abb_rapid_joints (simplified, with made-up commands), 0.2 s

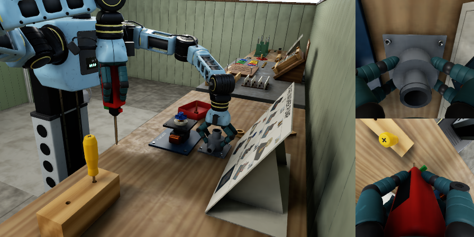R joints 130 70 -106 120 -66 101 95, 379 -270 1122, -1 3 -100, -71 71 3, 17, tips 19 -16 129, 19 17 130, -19 18 130, -19 -17 130. L joints 85 13 -101 61 -89 76 48, 563 65 876, 1 0 -100, 100 -1 1, 41, tips 19 29 115, 19 -28 116, -19 -29 116, -19 30 116. Torso joints 710. Base. Camera 762 -772 1326, -36 85 -39, 91 41 5
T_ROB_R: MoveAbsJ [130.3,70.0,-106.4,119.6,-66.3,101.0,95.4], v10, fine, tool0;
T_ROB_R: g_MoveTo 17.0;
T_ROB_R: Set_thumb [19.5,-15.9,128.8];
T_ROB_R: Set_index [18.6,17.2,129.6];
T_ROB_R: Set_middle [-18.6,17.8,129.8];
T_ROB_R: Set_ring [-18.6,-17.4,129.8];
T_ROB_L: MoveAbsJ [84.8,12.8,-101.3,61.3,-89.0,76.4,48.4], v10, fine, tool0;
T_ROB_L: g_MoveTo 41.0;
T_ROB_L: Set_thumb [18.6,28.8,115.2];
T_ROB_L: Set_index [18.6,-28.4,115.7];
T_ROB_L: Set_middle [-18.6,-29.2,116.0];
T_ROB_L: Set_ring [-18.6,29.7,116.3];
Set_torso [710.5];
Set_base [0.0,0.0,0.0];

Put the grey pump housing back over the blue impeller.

T_ROB_R: MoveAbsJ [130.4,70.0,-106.3,119.6,-66.2,101.1,95.5], v10, fine, tool0;
T_ROB_R: g_MoveTo 1.9;
T_ROB_R: Set_thumb [18.2,12.5,112.2];
T_ROB_R: Set_index [20.6,-24.8,98.6];
T_ROB_R: Set_middle [-18.6,-25.4,98.6];
T_ROB_R: Set_ring [-18.6,25.4,97.9];
T_ROB_L: MoveAbsJ [86.4,13.6,-100.7,63.1,-88.4,77.9,49.1], v60, fine, tool0;
T_ROB_L: g_MoveTo 26.2;
T_ROB_L: Set_thumb [18.5,17.1,110.7];
T_ROB_L: Set_index [18.6,-11.5,107.9];
T_ROB_L: Set_middle [-18.6,-11.3,108.1];
T_ROB_L: Set_ring [-18.6,9.6,107.6];
Set_base [0.1,0.0,0.0];
